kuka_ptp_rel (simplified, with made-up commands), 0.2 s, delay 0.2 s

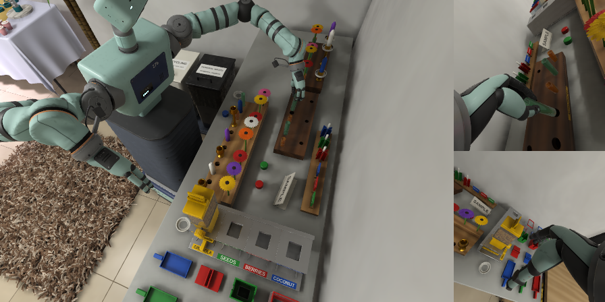R joints 44 126 -12 114 137 -75 52, 429 -365 392, -2 5 -100, 100 -2 -2, 81, tips 13 -10 103, 18 89 104, 3 90 105. L joints 74 78 -68 85 120 -53 -7, 598 326 135, -1 0 -100, -78 63 0, 11, tips 13 -28 104, 18 -50 105, 3 -53 105. Torso joints 193. Base. Camera 793 -448 898, -34 43 -84, 85 53 -7

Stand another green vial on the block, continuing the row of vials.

R: PTP_REL {A1 0.08, A2 0.03, A3 -0.07, A4 0.03, A5 0.02, A6 0.01, A7 -0.01}
L: PTP_REL {A1 -1.03, A2 0.67, A3 0.09, A4 1.79, A5 -2.32, A6 2.83, A7 0.03}
L: GRIP(0.0)
